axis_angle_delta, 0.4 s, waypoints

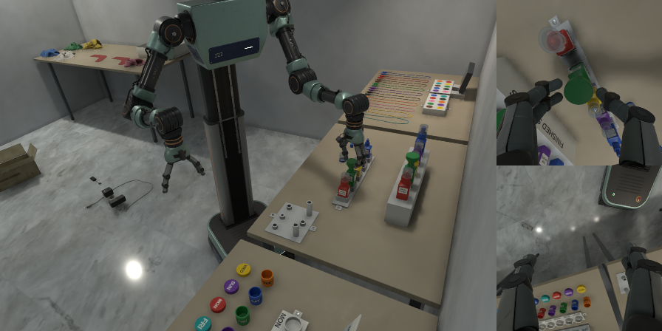R 410 -387 222, 0 0 -100, -21 98 0, 126, tips 0 -75 146, 12 74 147, -12 74 147. L 575 246 145, 2 0 -100, -100 1 -2, 50, tips 0 34 145, 12 -33 147, -12 -33 146. Base. Camera 1404 -583 897, -76 35 -55, 47 88 -9

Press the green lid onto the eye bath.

right position: 0.0 0.0 0.0; rotation: -0.99 -0.14 -0.01 0.1; index: 0.0 0.0 0.0; middle: 0.0 0.0 0.0
left position: 0.0 0.0 0.9; rotation: -0.20 0.98 0.00 0.6; gripper: 5.1; thumb: 0.0 0.1 0.0; index: 0.0 0.0 0.0; middle: 0.0 -0.1 0.0
base: 0.0 0.0 0.0
